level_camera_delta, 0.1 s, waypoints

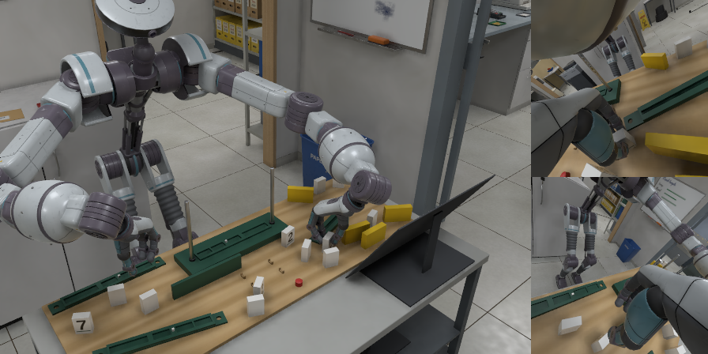R -323 830 991, 1 100 1, 34 -1 94, 39, tips 22 26 153, 30 86 155, 6 85 155. L 186 929 1217, -1 100 0, 87 0 -49, 17, tips 21 -38 154, 30 -75 155, 6 -76 155. Base. Camera 988, 0 51 86, 100 0 0

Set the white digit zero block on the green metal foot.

R504511492499462502491t500507499i500493499m500495499 L500489500500500499483t503476492i500515495m500508497 B500500500
